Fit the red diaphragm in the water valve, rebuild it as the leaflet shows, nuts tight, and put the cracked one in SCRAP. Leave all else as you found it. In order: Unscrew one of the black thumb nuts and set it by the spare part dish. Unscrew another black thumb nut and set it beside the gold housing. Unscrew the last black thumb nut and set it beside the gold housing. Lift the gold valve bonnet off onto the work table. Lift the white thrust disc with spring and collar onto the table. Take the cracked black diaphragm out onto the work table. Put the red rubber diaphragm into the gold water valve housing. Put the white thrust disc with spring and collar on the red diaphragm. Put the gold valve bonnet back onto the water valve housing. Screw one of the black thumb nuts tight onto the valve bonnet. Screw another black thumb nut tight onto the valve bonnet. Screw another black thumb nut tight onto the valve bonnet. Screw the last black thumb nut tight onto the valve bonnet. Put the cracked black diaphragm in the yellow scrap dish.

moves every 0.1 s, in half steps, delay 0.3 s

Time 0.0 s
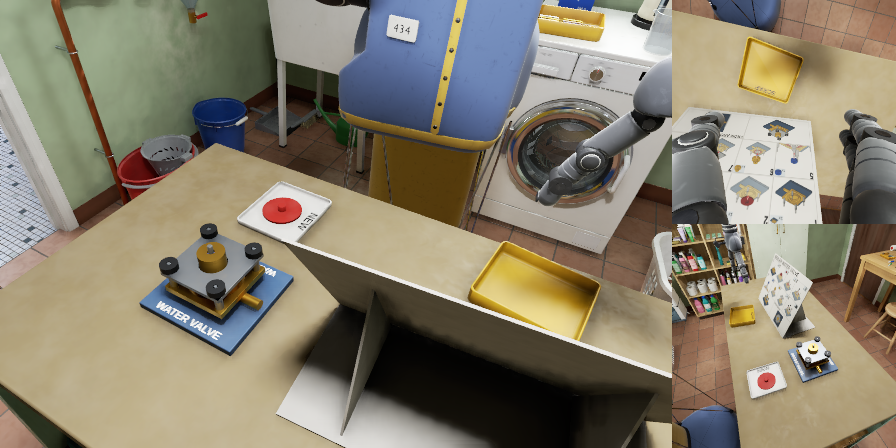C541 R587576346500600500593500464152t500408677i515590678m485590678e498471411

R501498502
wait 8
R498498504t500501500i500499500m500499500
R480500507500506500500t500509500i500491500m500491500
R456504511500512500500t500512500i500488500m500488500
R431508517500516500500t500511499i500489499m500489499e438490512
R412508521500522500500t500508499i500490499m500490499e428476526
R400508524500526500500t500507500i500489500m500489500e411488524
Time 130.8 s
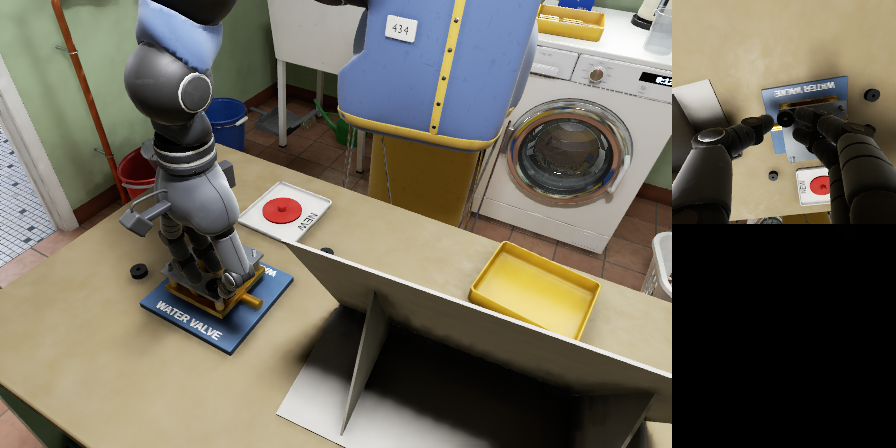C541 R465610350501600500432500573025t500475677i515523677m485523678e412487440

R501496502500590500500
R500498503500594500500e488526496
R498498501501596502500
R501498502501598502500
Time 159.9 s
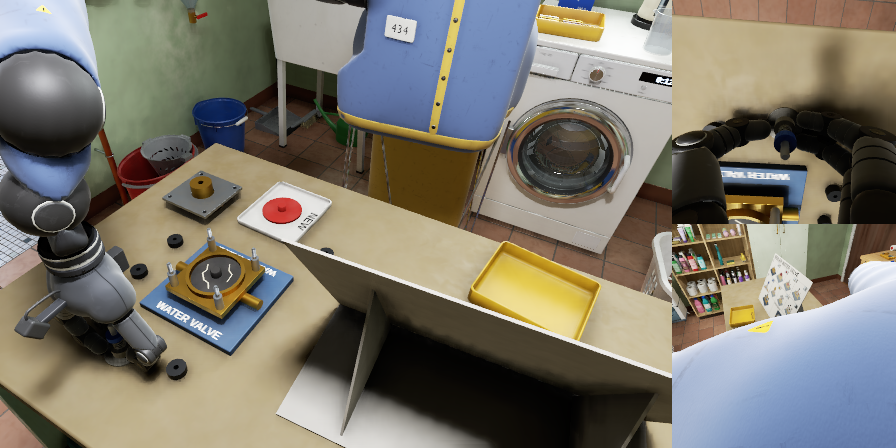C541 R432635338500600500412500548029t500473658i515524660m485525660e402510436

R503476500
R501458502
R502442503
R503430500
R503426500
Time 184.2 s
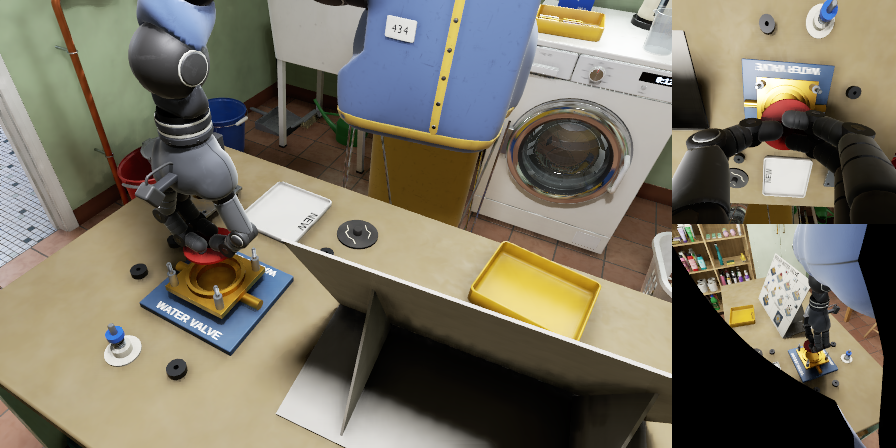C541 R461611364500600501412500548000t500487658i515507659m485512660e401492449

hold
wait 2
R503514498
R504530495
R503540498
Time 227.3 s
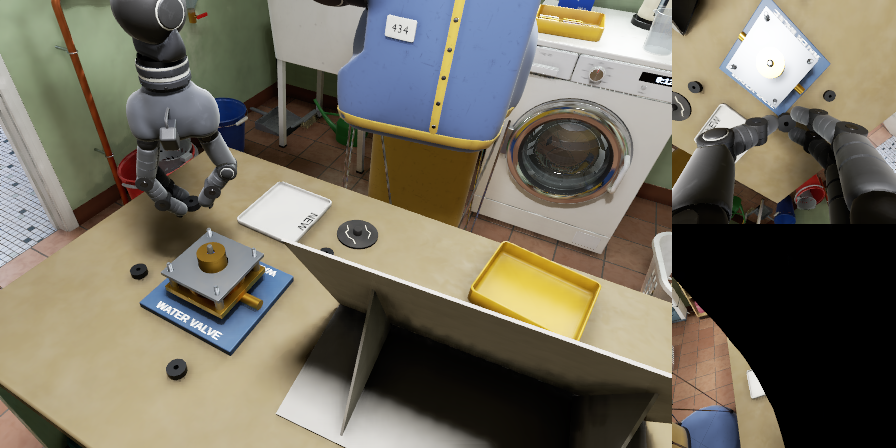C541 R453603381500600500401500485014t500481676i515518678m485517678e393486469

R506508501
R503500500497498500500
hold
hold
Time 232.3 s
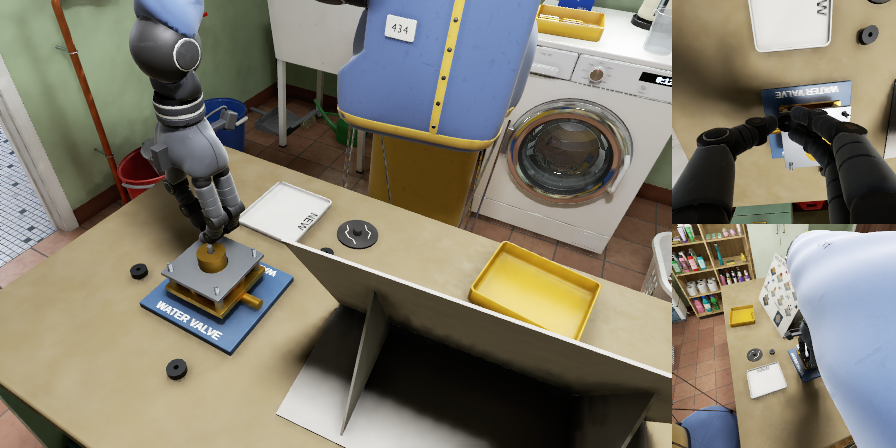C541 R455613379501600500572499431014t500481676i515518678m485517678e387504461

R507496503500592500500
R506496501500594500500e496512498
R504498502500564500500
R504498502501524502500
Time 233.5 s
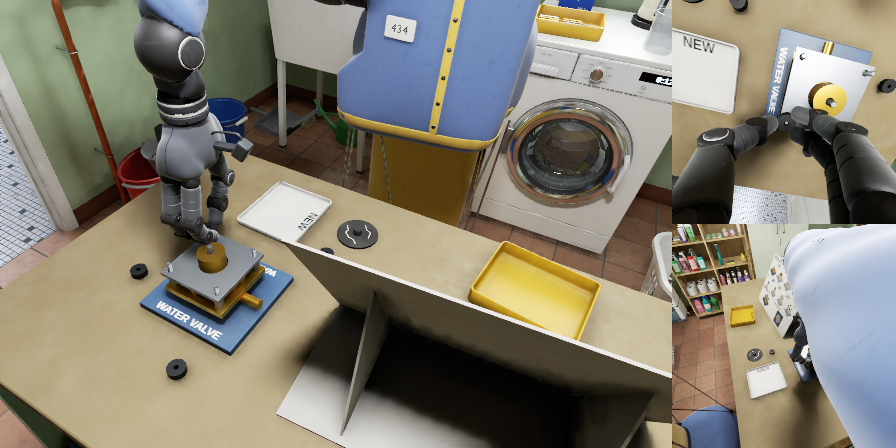C541 R456613379500600499467500406015t500481676i515519678m485518678e389501461

R498494501500408500500t500498500m500504500e505488504
R499494498500406500500t500498500
R500494500500406500500e506490501
R501496502500404500500
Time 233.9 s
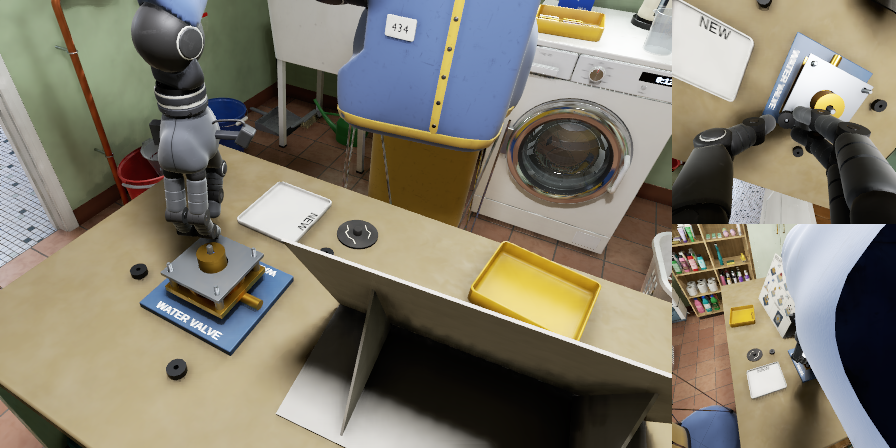C541 R456610379501600500496500400022t500477676i515522679m485521678e391495462

R502496499500406500500e507488500
R502496499500404500500
R502498499500406500500e509486499
R502498499500408500500
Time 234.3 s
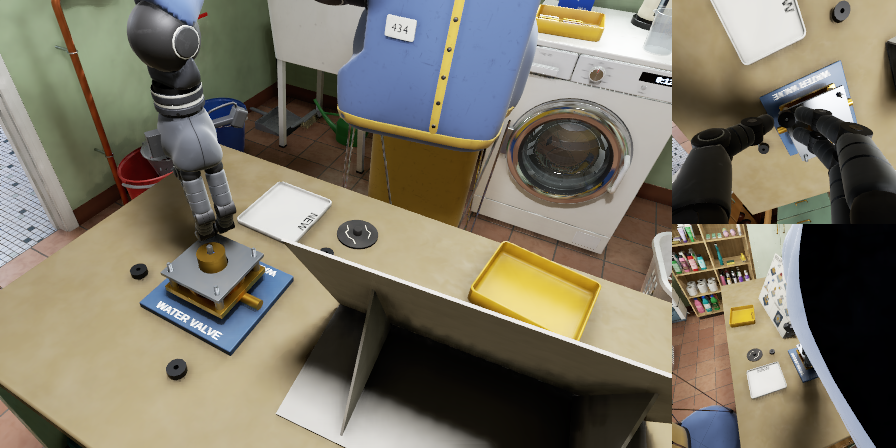C541 R456609379501600500562500421026t500475676i515523679m485523678e392492462

R502496499500408500500e500504497
R503498500500410500500
R502498499500412500500
R503496498500408500500e510484497
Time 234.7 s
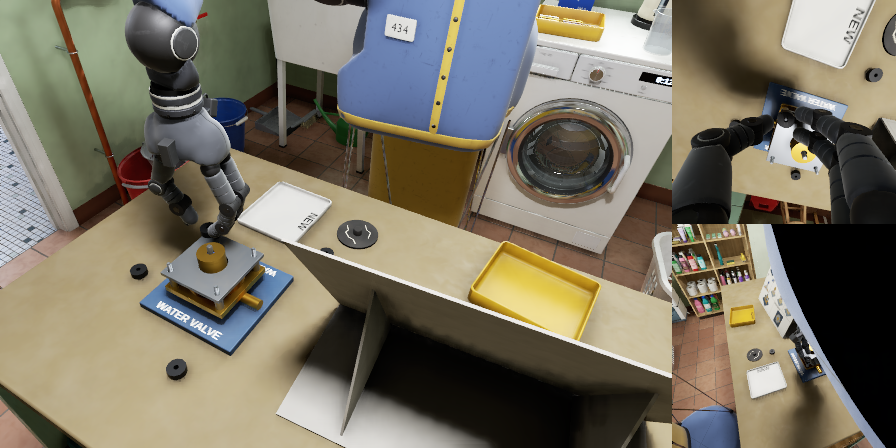C541 R455609379501600501598500481026t500475676i515523679m485523678e395489462

R504496499500404500500
R507496500498404501500e510484500
R506498501500404500500
R503498500500404500500e510484500
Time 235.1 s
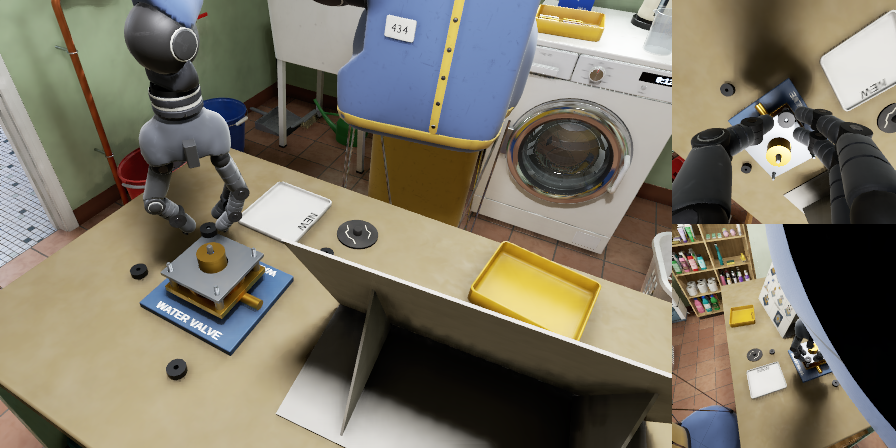C541 R455610378500600501588499548026t500475676i515523679m485523678e396488462

R504498499499406498500
R506496501499404498500e510484503
R506496501500402500500
R504496502500400500500
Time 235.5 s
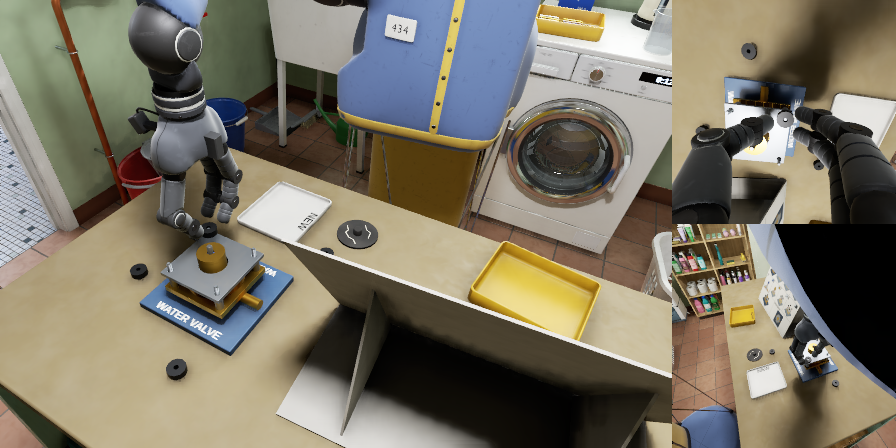C541 R456609378499600501535499594026t500475676i515523679m485523678e399484461

R505498504500402500500e510484503
R505498504500402500500
R504496502500402500500e510484503
R504496502499404498500
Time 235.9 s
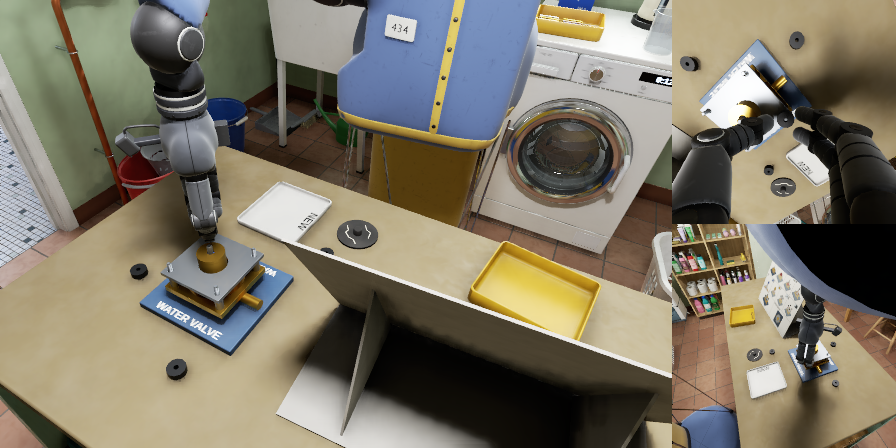C541 R456609378499600500462499593026t500475676i515523679m485523678e401480462

R502496503499406498500e509484506
R502498503500406500500
R502498503500406500500
R502502503499404498500e510488503
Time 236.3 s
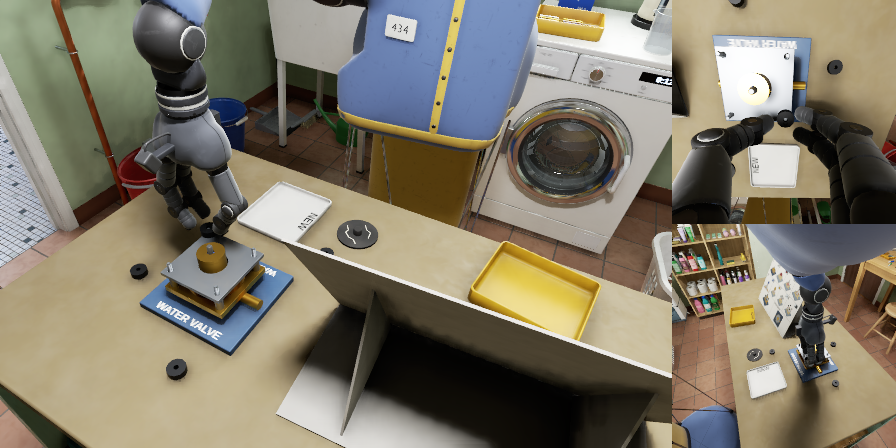C541 R457609378500600500410500544026t500475676i515523679m485523678e404475462

R501506504500406500500
R502504503500436500500
R504500502500474500500
hold
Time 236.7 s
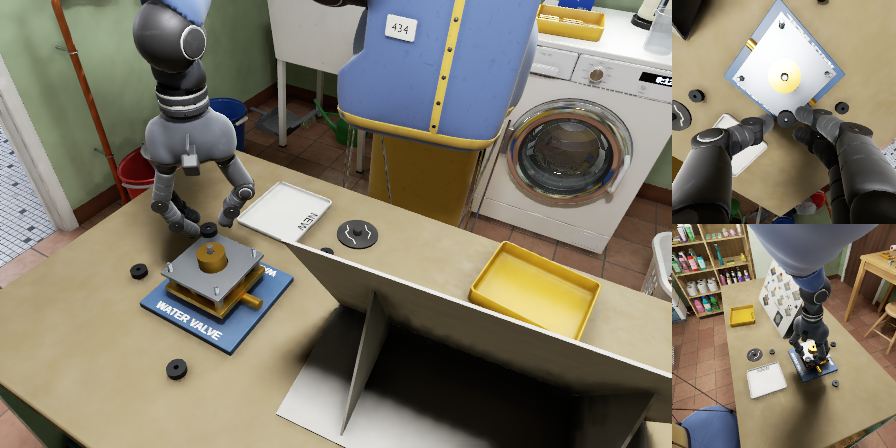C541 R457610379500600500403500474026t500475676i515523679m485523678e407471463

hold
R503502500t500502501i500496500m500497500e489514498
R503506500t500510501i500494500m500495500e482524495
R501506502i500494499m500495500e478528496
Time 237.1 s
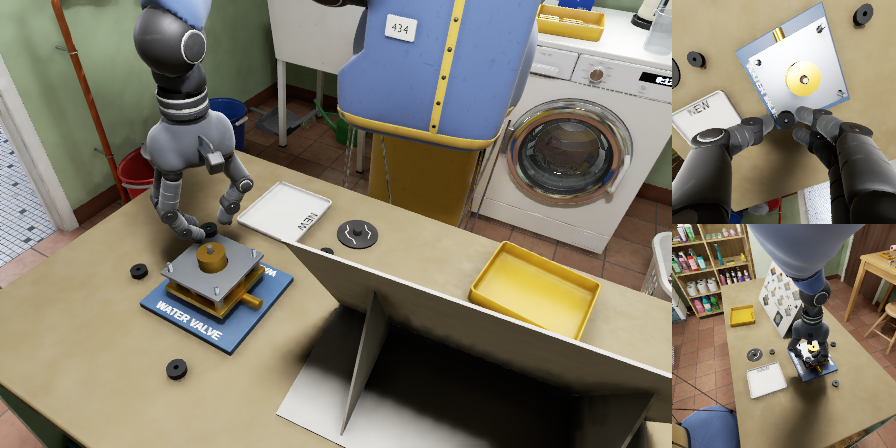C541 R457611379500600500415500447026t500475676i515523679m485523678e408470463

R501502502t500506500i500494500m500494500e478528496
Rt500501499i500499500m500494500e479526498
R501502502500506500500t500506498i500497499m500498499e476534497
R503502500500538500500t500511496i500494497m500496497e472542495
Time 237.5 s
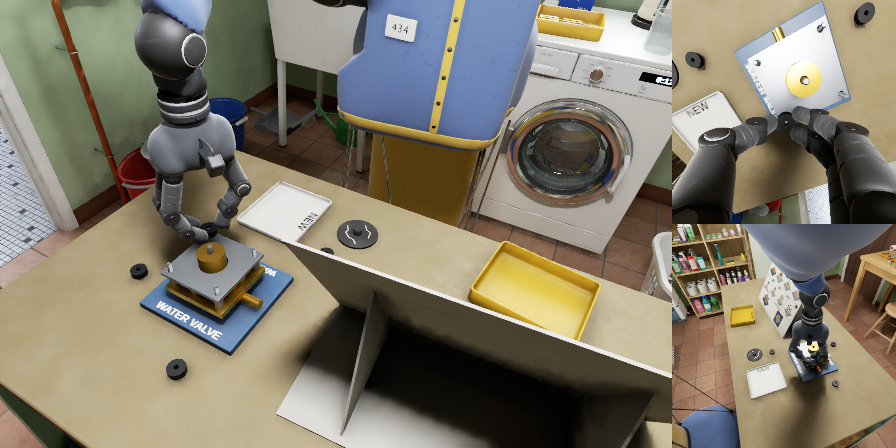C541 R457612379500600500415500448017t500481678i515519679m485520678e406473462

R503500500500574500500t500515494i500491496m500492496
R502500499501592502500t500515494i500490496m500490496
R502500499501596502500i500491497
R502500499500596503500e490520493
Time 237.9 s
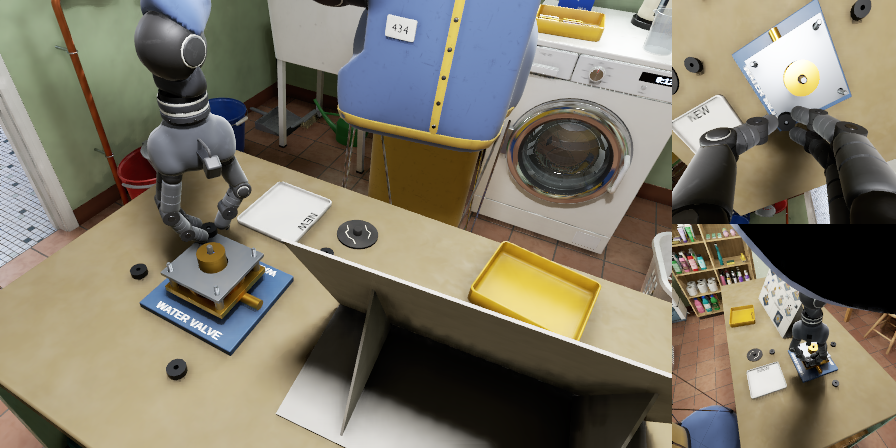C541 R457612379501600499409500458015t500481677i515518678m485519678e401479462

R500500500500596503500
R500500500500598500500e489520495
R498500501500598500500
R498500501501598502500
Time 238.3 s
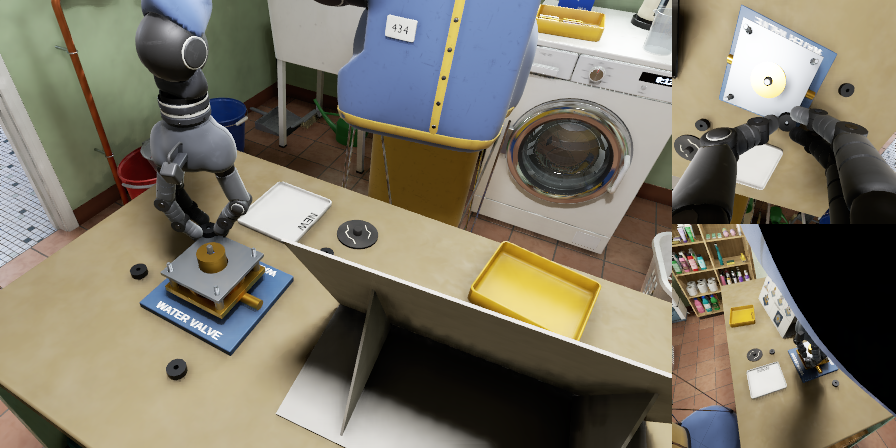C541 R457612378500600499403500525013t500482677i515518678m485518678e398484461

R498500501501596502500e491520494
R500500503501598502500
R500500503501596502500
R500500503500594500500e489522498
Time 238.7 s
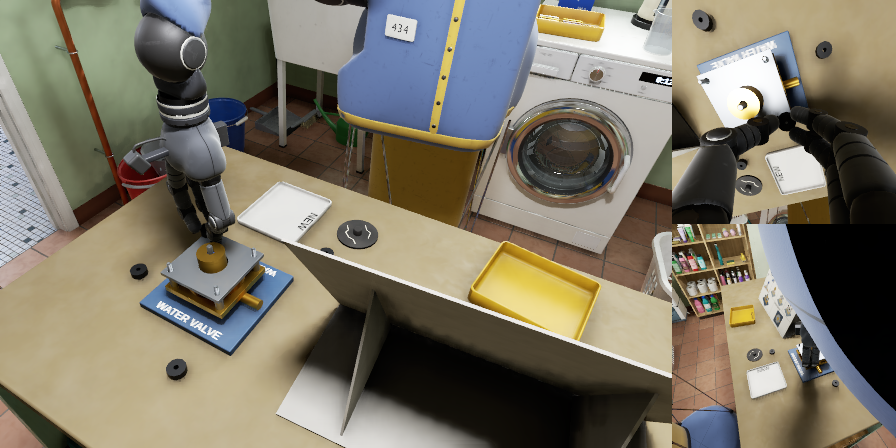C541 R457612378500600500444500583013t500482677i515518678m485518678e396488460

R501500504500592500500e498502501
R501500504501592502500
R501500504501592502500e494512499
R501500504500594500500
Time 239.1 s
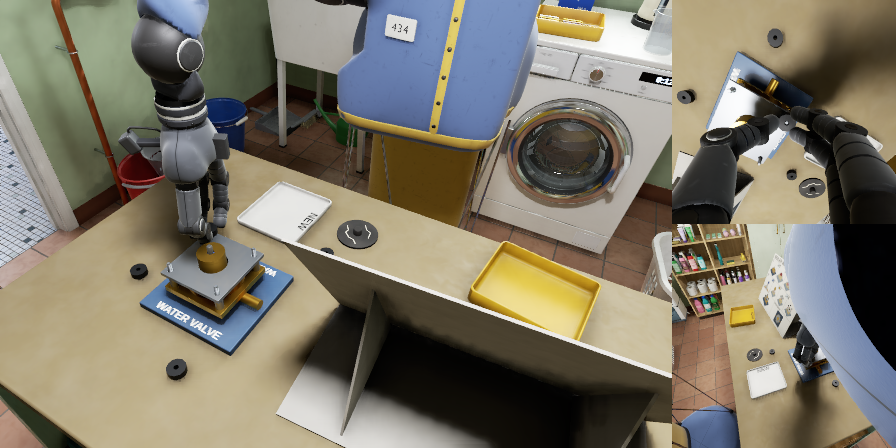C541 R456612377500600500511500599013t500482677i515518678m485518678e394492460

R502500506500598500500e488520501
R502500506501598502500
R503500505501596502500
R503500505500596500500e488522501
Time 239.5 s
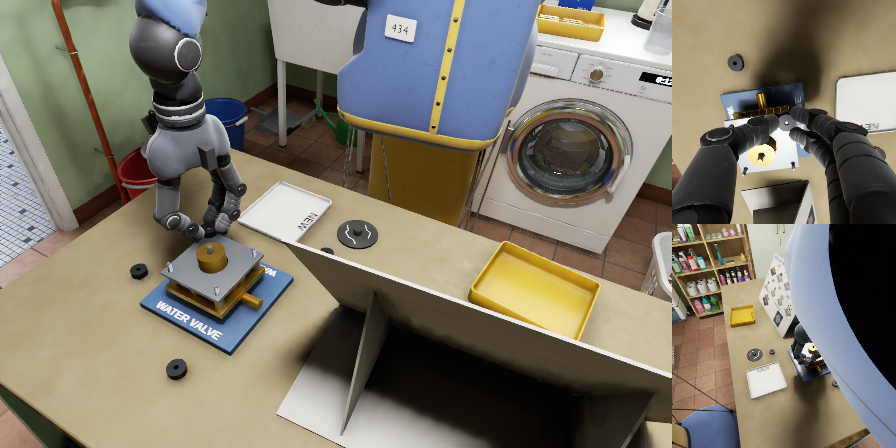C541 R455612378500600500572500570013t500482677i515518678m485518678e393493461

R503500505500596500500
R503500505500596500500e490520500
R505500504502596499500
R505500504500596500500e490520500
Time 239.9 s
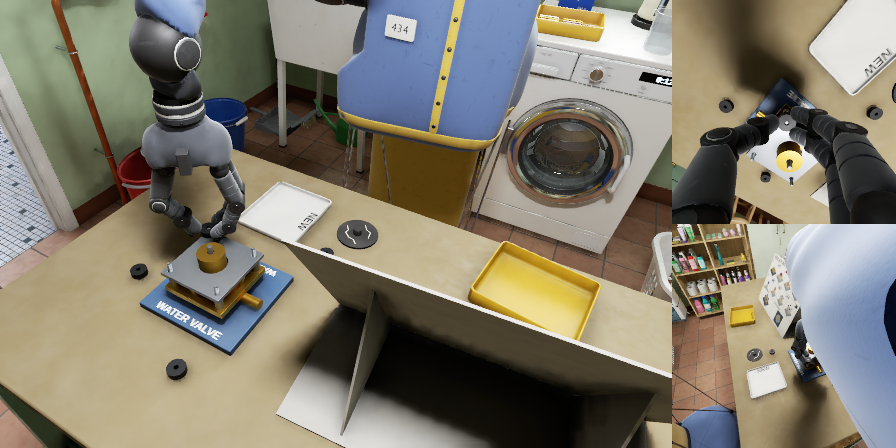C541 R455612378500600500600500505013t500483677i515518678m485518678e391496461

R505500504500598500500
R507500503500598500500e491518501
R506502501500596500500
R506500501500596500500e493514500
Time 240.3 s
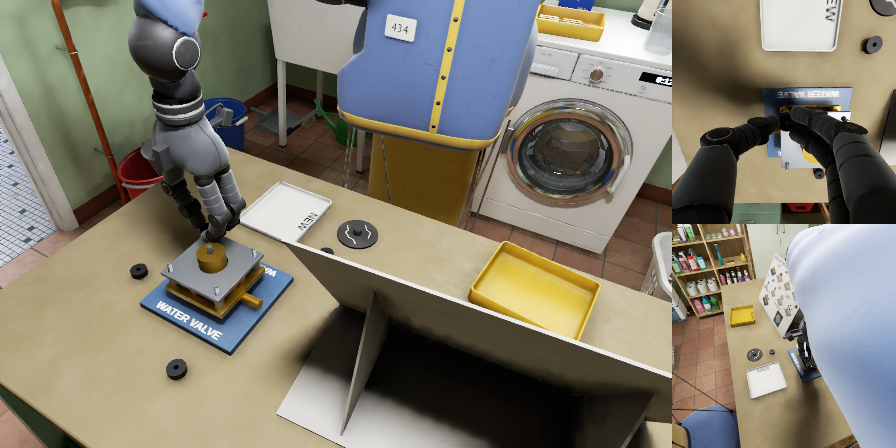C541 R455612379500600500578500438013t500483677i515518678m485518678e389499461

R506500501500596500500
R506500501500596500500
R504500499500576500500e494516499
R503500500500536500500
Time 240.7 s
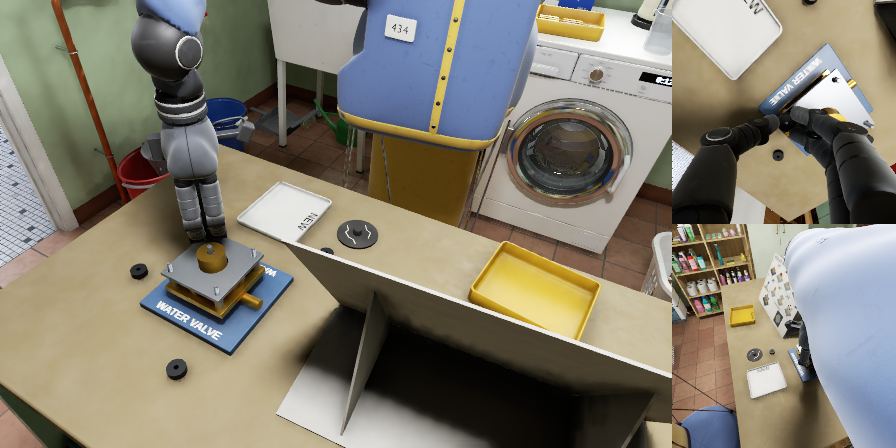C541 R456612379501600500518500402013t500483677i515518678m485518678e388502461

R503500500
hold
hold
R503498500t500507498i500495499m500495499e501494502
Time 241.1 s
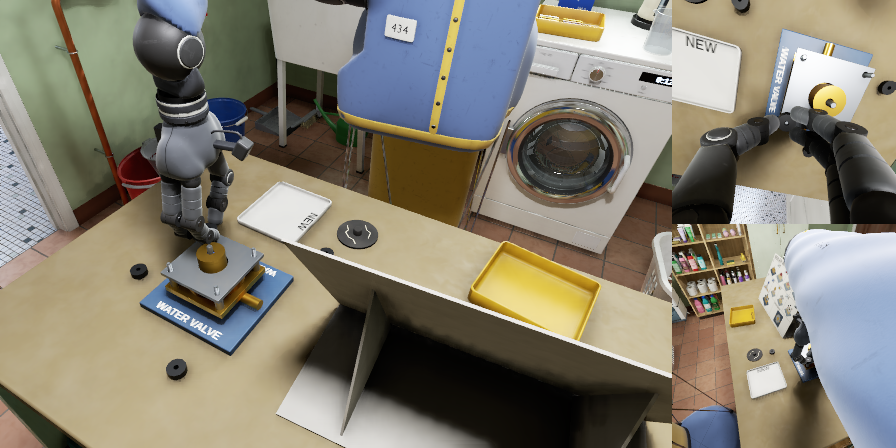C541 R456612379501600500467500406013t500483677i515518678m485518678e388504460

R503496500t500501500i500499500m500499500e505484504
R503492500t500499500i500501500m500501500e506480505
R501488502498494501500t500497500i500503500m500503500e507478507
R501486502498460501500t500497499i500504499m500504499e506478508
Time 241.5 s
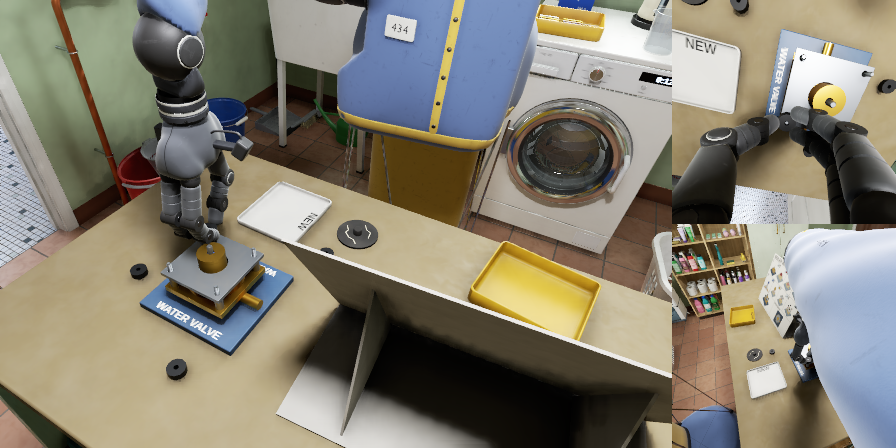C541 R456612379501600500466500406014t500482677i515518678m485519678e388503460

R500488503500424500500t500494500i500505500m500505500e505484507
R500492500500408500500t500495500i500503500m500502500e503488505
R500494500500406500500t500497500e504490502
R500494500500404500500
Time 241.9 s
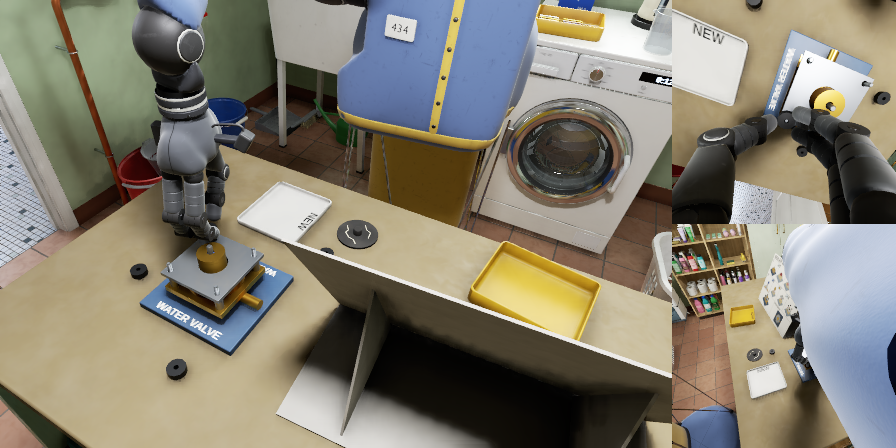C541 R456610379500600499486500401020t500479677i515521678m485522678e390498461

R500496500500404500500e506490501
R500498500500406500500
R502496499500406500500e507488500
R502496499500404500500
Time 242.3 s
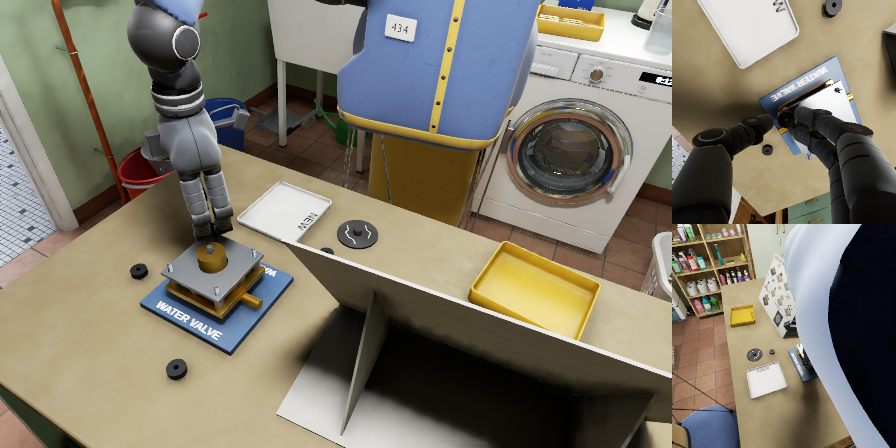C541 R456610379501600500555500417026t500475677i515523678m485523678e391495462

R503496500500408500500e509486499
R503498500500408500500
R503498498500410500500
R503498498500410500500
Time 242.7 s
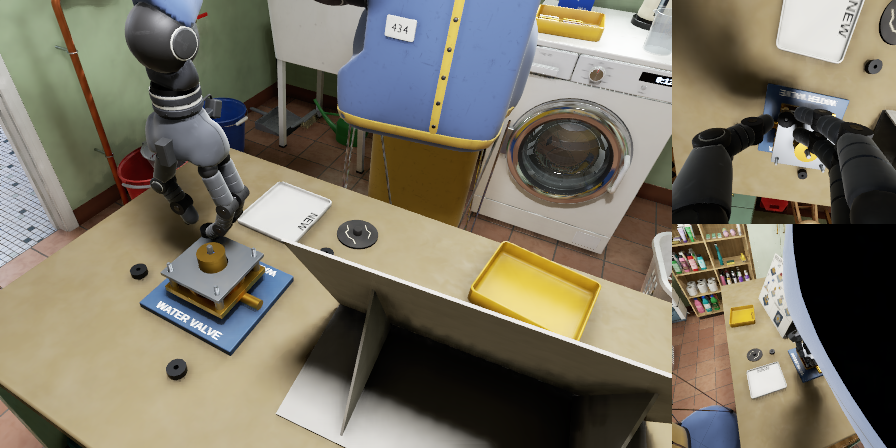C541 R455610379501600501596499473026t500475677i515523678m485523678e393492462

R503498498500408500500
R503496500498404501500
R504496499498406501500
R506496501500404500500e509488499
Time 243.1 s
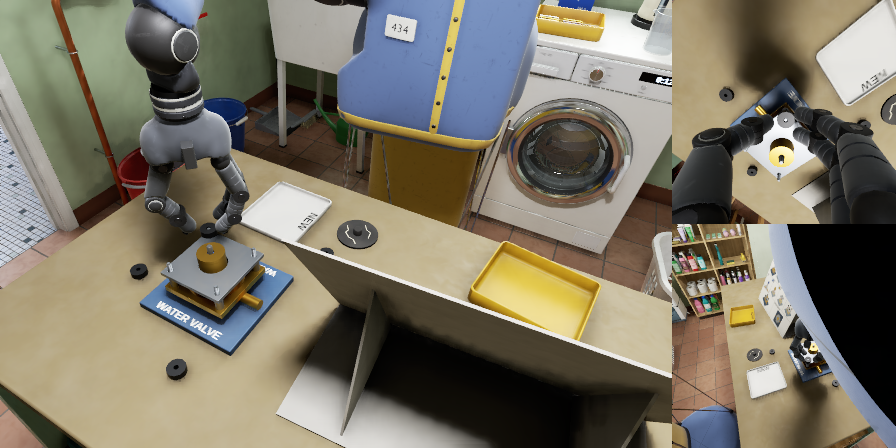C541 R455610378500600501592499540026t500475677i515523678m485523678e395489461

R506498501500404500500
R504498499500406500500e508486501
R504498499500406500500
R506496501500402500500e510482503
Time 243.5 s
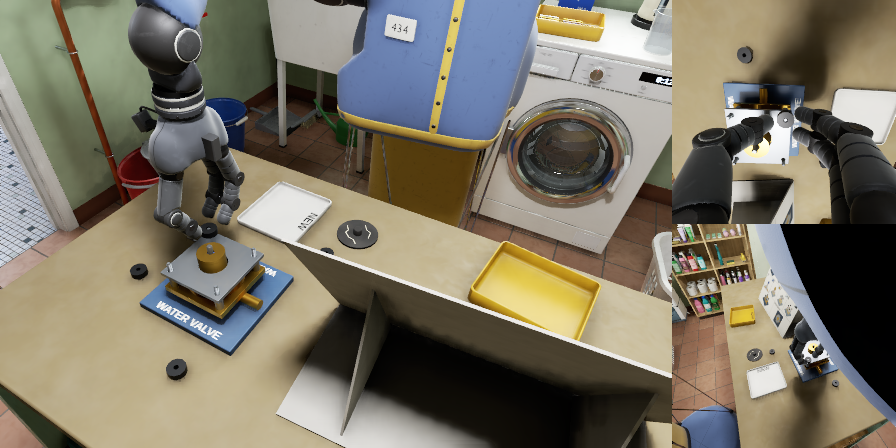C541 R456610378499600501542500591026t500475677i515523678m485523678e397486461

R505496504500402500500
R505496504499400498500e510484503
R504498502500400500500
R504496502500402500500
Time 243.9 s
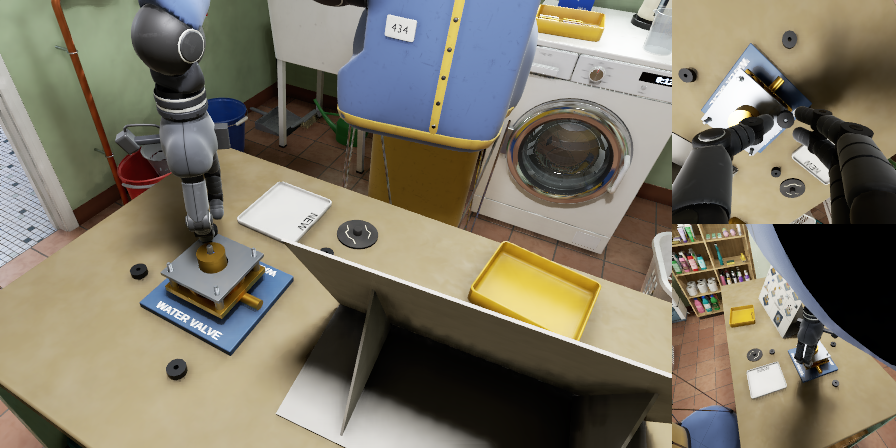C541 R456610378499600500472500596026t500475677i515523678m485523678e399482461

R505498504500404500500e508488504
R502496503499404498500
R502496503500406500500e511484505
R502498503500404500500
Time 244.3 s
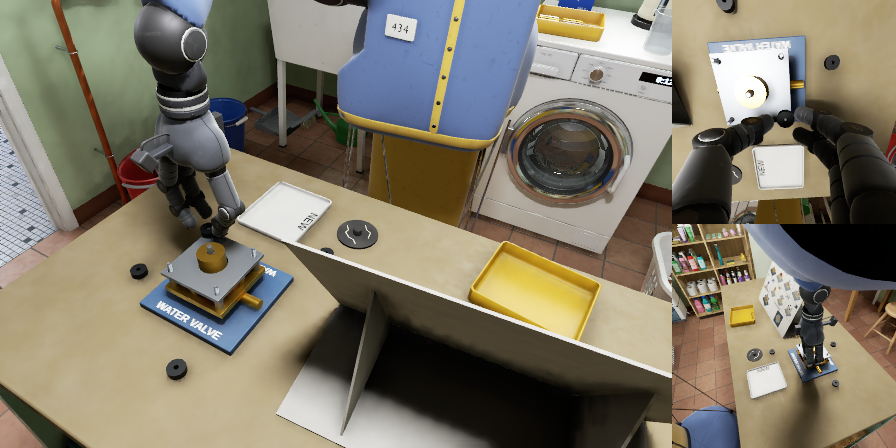C541 R457610378499600500414499552026t500475677i515523678m485523678e402478462

R505504504500404500500e512486499
R502506503500408500500
R502504503500438500500
R501500502500476500500
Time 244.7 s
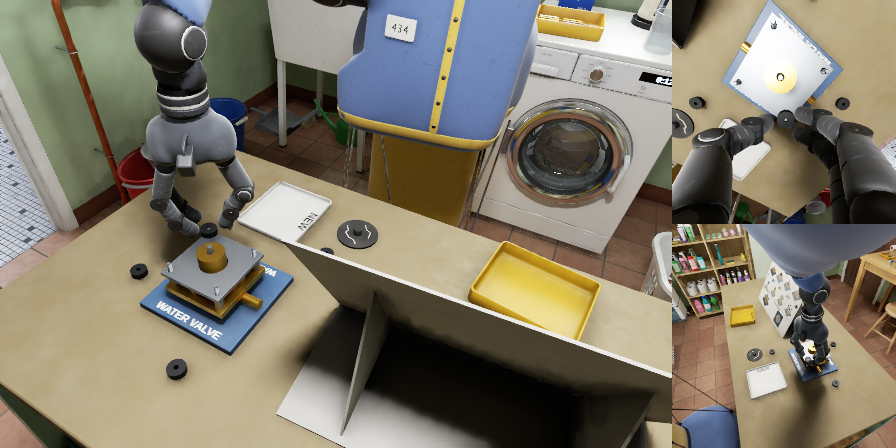C541 R457610379500600499402500482026t500475677i515523678m485523678e405474463

R501498502
hold
Rt500503500i500497500m500498500
R504500502t500506500i500495500m500490500
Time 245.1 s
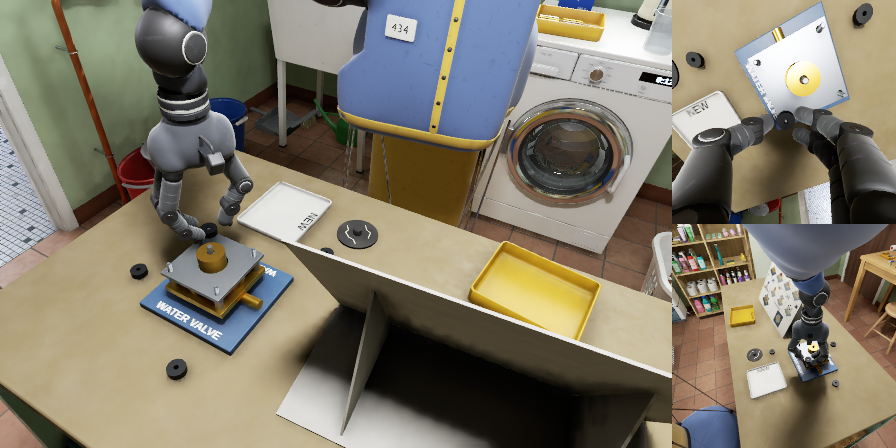C541 R457611379500600499415500447026t500475677i515523678m485523678e406472463

R503506500i500495500m500495500e487520495
R503506500t500506500i500495500m500495500e484522494
Rt500502499i500499499m500499499
Rt500506497i500496498m500495498
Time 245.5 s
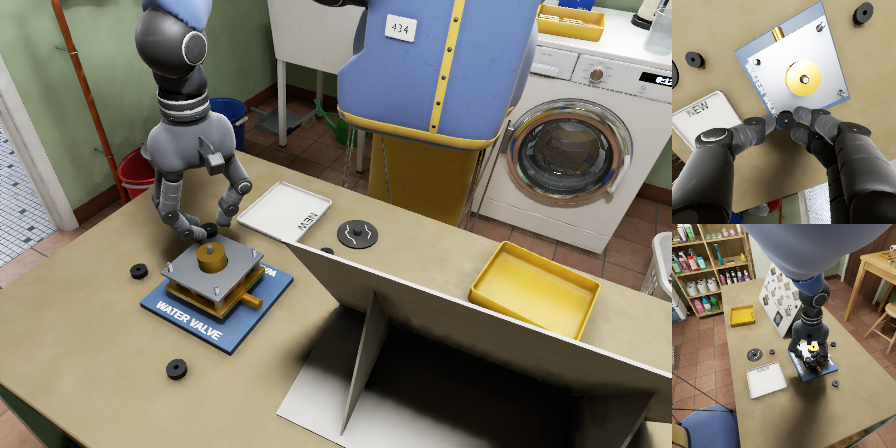C541 R457612379500600499415500448018t500479677i515520678m485518678e406473463

R504502502500502500500t500510495i500493497m500492497
R503500500500532500500t500512495i500491497m500491497
R503500500500570500500
R503500498500590500500e487522495
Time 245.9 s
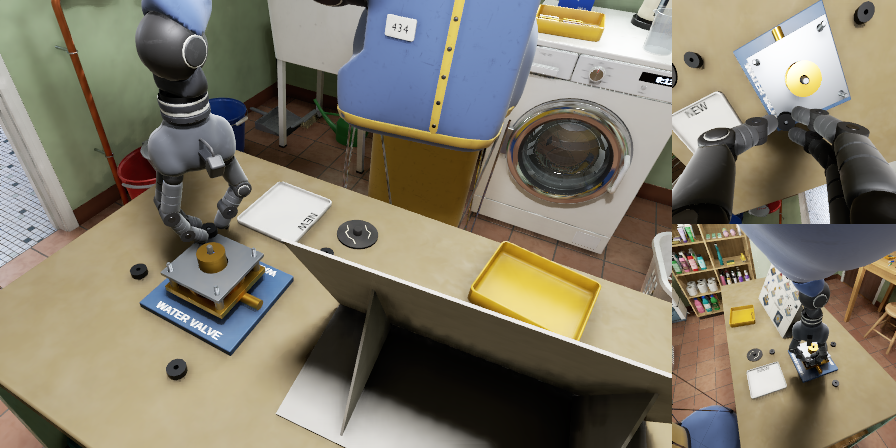C541 R457612379500600499415500448015t500481676i515519678m485517678e405475462

R502500499500596500500
R502500499501596502500
R502500499501598502500e487524492
R502500499500598500500
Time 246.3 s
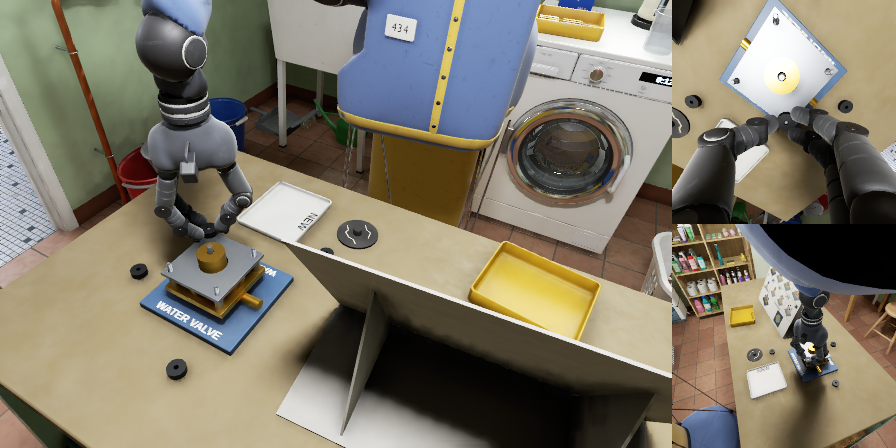C541 R457612379500600499400500496013t500482676i515518677m485516677e403478462

R500500500498598501500e488522496
R499500498501596502500
R500500500501596502500e488522494
R500500500500598500500
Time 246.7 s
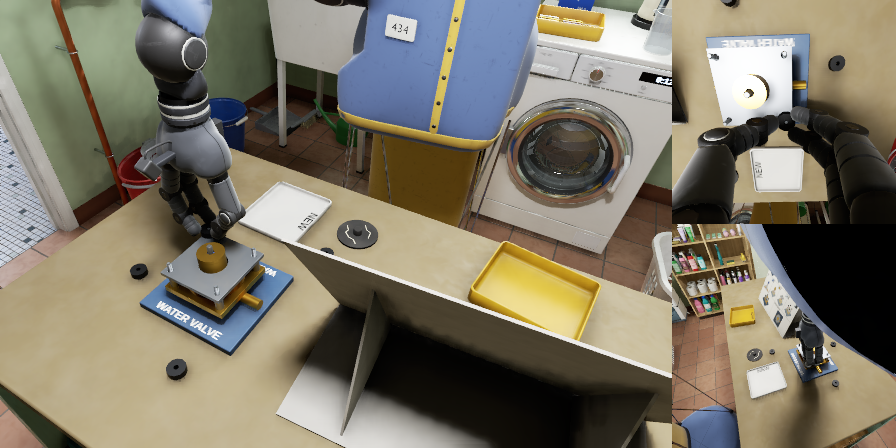C541 R457612378500600500423500564013t500482676i515518677m485516677e400482461

R498500501498598501500e487522499
R498500501501596502500
R500500503501596502500e489520495
R500500503500598500500
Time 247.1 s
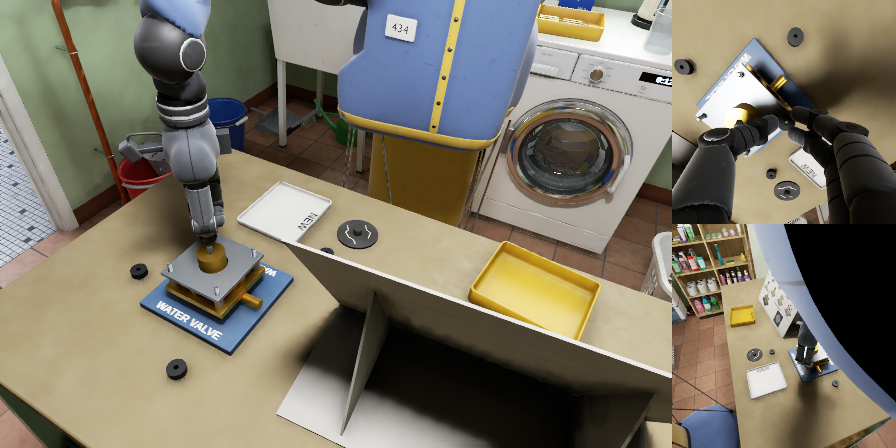C541 R456612378500600500484500599013t500482676i515518677m485516677e397486460

R498500504500596500500e487522499
R498500504501596502500
R501500504501598502500e489520498
R501500504501596502500
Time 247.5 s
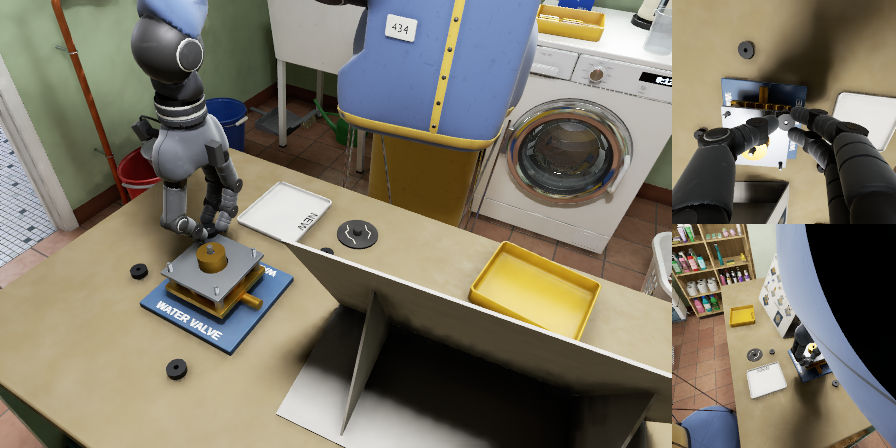C541 R456612378500600500552500585013t500482676i515518677m485516677e395490460

R501500504500596500500e487522502
R502500506500598500500
R502500506501598502500e488520501
R502500506501596502500
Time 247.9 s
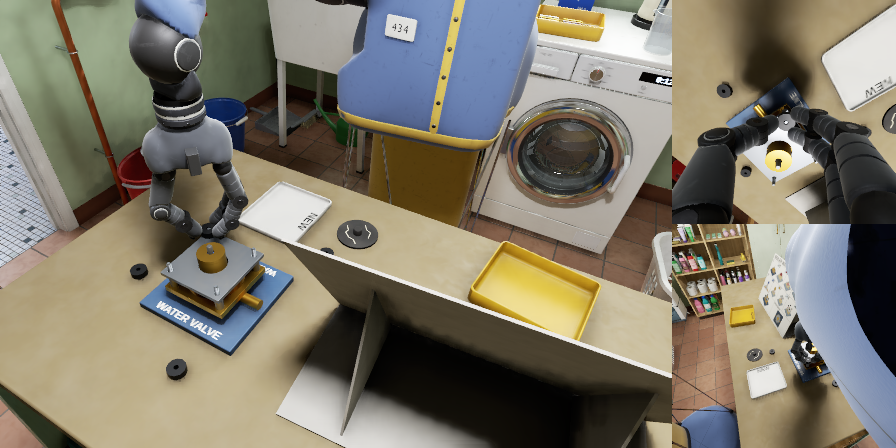C541 R455612378500600501596500530013t500482676i515518677m485516677e393493460

R503500505501596502500e490520500
R503500505500596500500
R503500505500598500500e488518504
R505500504500596500500
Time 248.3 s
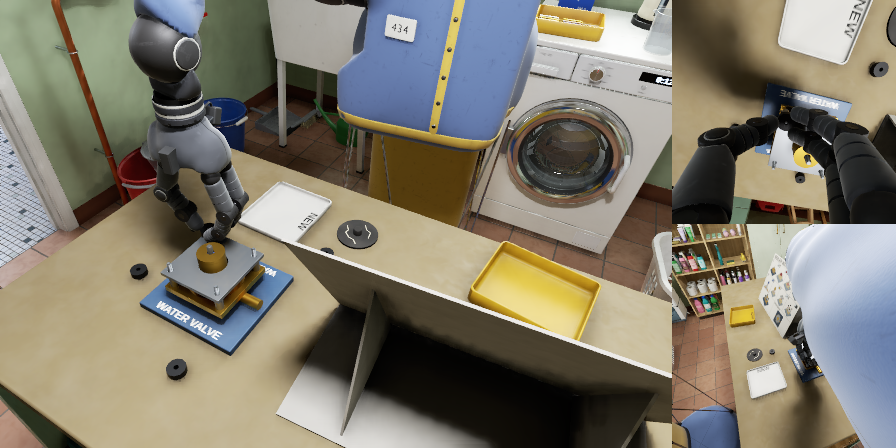C541 R455612379500600500592500460013t500482676i515518677m485516677e391497461

R505500504501598502500e492520496
R505500504501596502500e493516497
R507500503500596500500
R507500503500596500500e492518499
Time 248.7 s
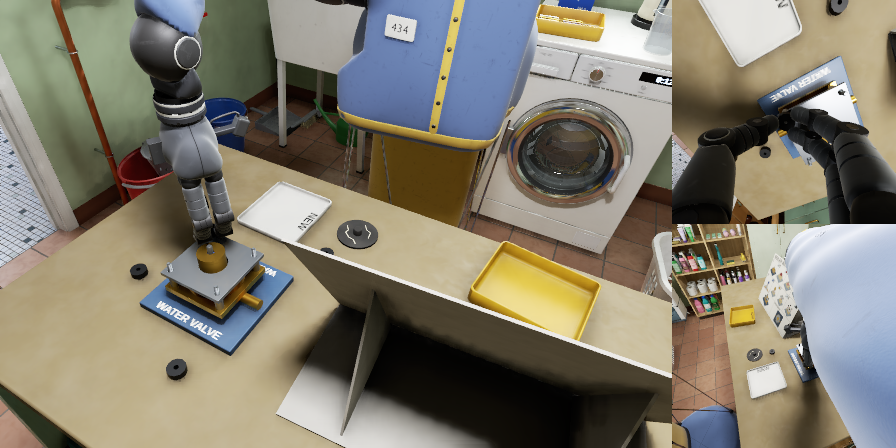C541 R456612379501600500542499409013t500482676i515518677m485516677e389500461

R506500501500572500500
R506500501500532500500
hold
hold
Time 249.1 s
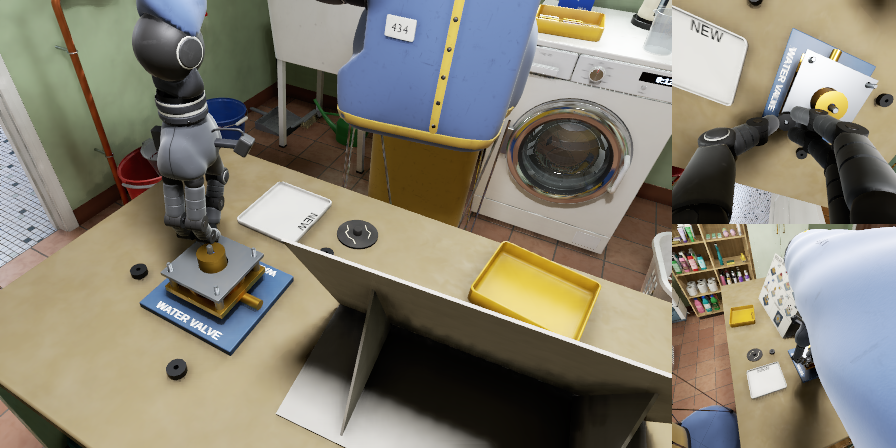C541 R456612379501600500474500404013t500482676i515518677m485516677e388503461

R504498502t500507498i500494498m500494498e504492502
R504494502t500502499i500498499m500498499e508480504
R504490502t500499500i500501500m500501500e508480504
R504488502500494500500t500498500i500502500m500502500e506480505
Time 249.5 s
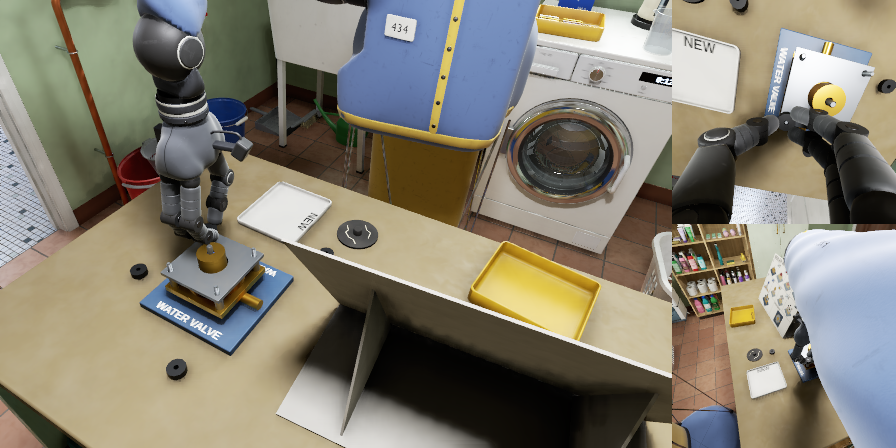C541 R456612379501600499467500406013t500482676i515518677m485516677e388503460

R501488502500462500500t500496500i500504500m500503500e506482505
R500488500500426500500t500496500m500503500e506484505
R500490500500408500500t500497500m500504500e505488504
R500492500500404500500t500497500i500502500e505486504
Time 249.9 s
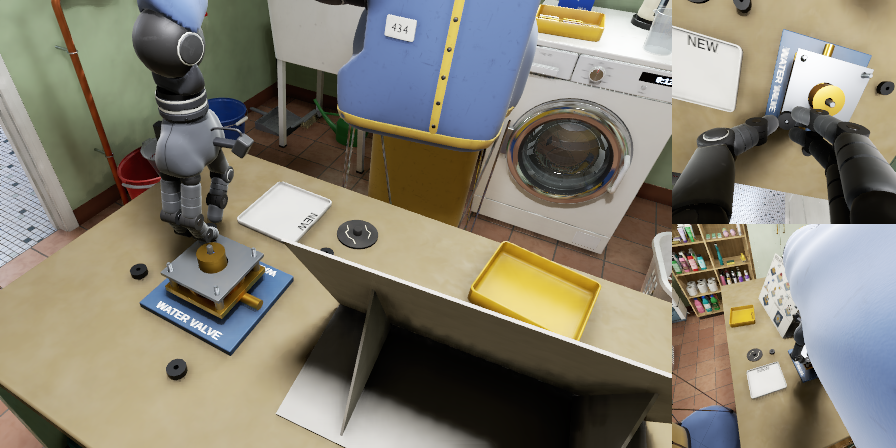C541 R456611379501600500472500404016t500481676i515519678m485518678e390498461

R500494500500404500500m500503500e504488502
R500498500500404500500t500498501
R500498500500404500500e506490501
R502498499500404500500
